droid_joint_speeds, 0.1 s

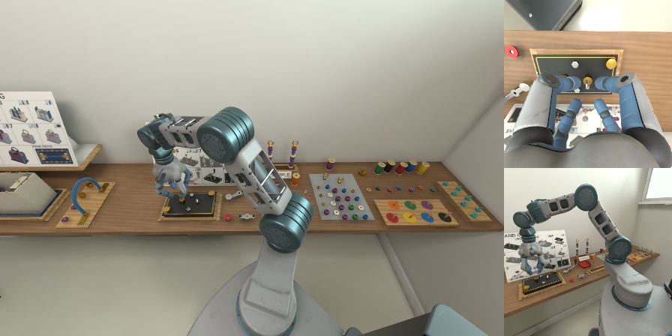R joints 62 -78 32 85 0 63 14, 561 -21 126, 0 0 -100, 100 5 0, 42, tips 0 -30 157, 30 0 158, 0 30 157, -30 0 157. Torso joints 568. Base. Head -43 45. Camera -1 107 743, 52 -48 -71, -68 -73 0

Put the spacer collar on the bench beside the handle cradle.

[0.01, -0.01, 0.10, 0.06, 0.00, -0.16, 0.00, 0.75, 0.000, 0.010, -0.005, -0.019, 0.000, -0.005, 0.000, -0.010, -0.005, 0.014, 0.000, -0.005, -0.001, 0.000, 0.000, 0.00, 0.00, 0.00]
